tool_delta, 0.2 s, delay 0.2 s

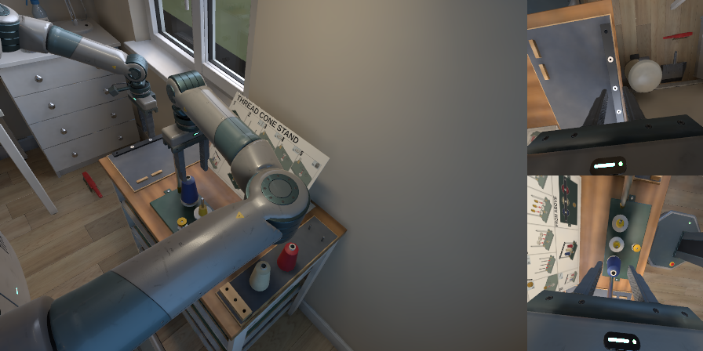R -124 600 567, 0 100 1, -73 1 -69, 60. L -357 739 891, 0 100 0, -68 0 73, 35. Base. Camera 798, 9 72 69, 99 -13 0

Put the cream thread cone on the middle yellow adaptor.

R636501510499500500500 L500499500500500500500 B500500500
